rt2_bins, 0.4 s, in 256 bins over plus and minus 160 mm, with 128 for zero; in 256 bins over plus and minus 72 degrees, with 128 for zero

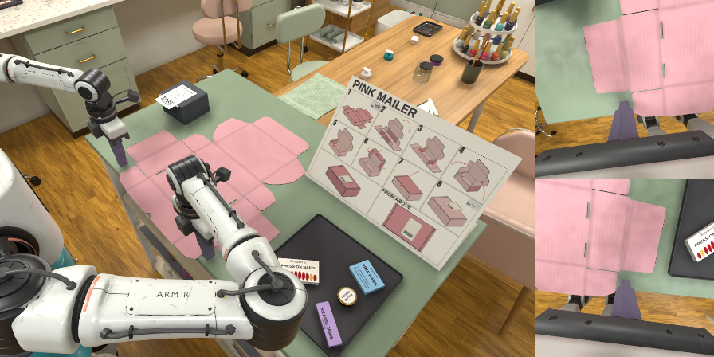R 358 -187 24, 0 -4 -100, -11 -99 4, 0. L 401 230 24, 0 4 -100, -10 -99 -4, 0. Base. Camera 107 -594 776, 51 45 -74, 66 -75 0

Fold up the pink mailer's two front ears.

0 128 128 120 129 129 128 255 128 128 120 128 128 128 255 128 128 128
